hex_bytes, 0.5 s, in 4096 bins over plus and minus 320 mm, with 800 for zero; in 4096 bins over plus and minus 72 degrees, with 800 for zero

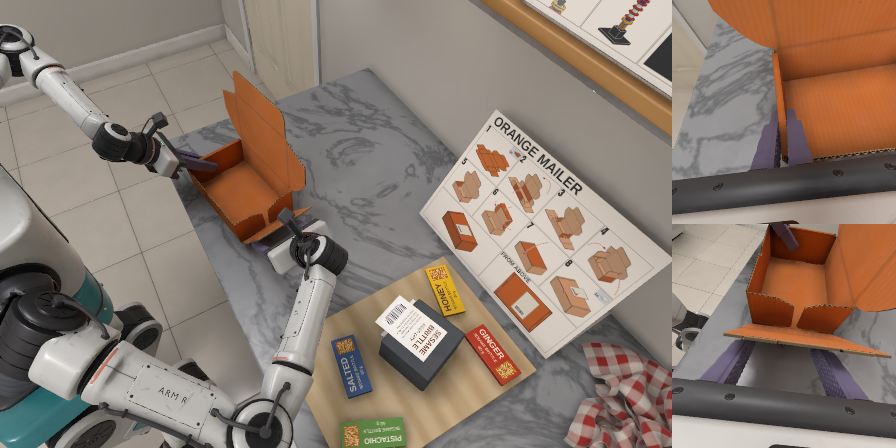R -141 843 557, -48 64 60, 78 0 62, 80. L -323 850 776, 54 73 42, 62 -1 -78, 9. Base. Camera 1694, 0 82 57, 100 0 0

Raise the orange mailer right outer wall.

8DA80284A8036667FD5F9800800800800800800FF6800800800
